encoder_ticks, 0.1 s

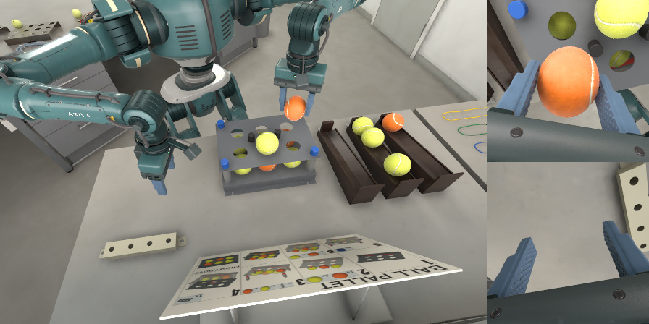R joints 101 62 -104 113 92 -92 -3, 399 -303 161, -8 -12 -99, 80 -60 0, 70. L joints 99 25 -90 96 98 -93 14, 454 65 227, 1 0 -100, -84 -54 -1, 56. Torso joints 396. Base. Camera 791 -307 626, -53 31 -79, 57 82 -6
3198,2757,863,3336,3099,999,2017,70,3176,2331,1022,3135,3166,991,2204,56,396,0,0,2048

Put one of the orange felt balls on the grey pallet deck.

3197,2758,863,3337,3099,1000,2017,70,3169,2240,1034,3107,3166,990,2229,55,397,0,0,2048
